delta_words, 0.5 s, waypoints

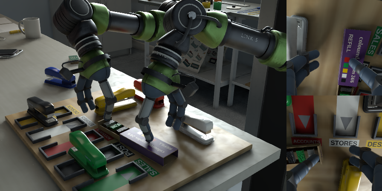R -116 365 743, 1 100 0, -70 1 71, 58, tips 0 -38 146, 12 36 146, -12 36 146. L 38 358 637, 3 100 3, -72 4 -69, 57, tips 0 37 146, 12 -36 147, -12 -37 147. Camera 1160, 0 40 92, 100 1 0

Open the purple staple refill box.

R left 26 down 2 away 26 tipaway 0 close 1t500501500i500500500m500500500 L down 3 away 1 tipright 1 open 3t500503500i500500500m500500500
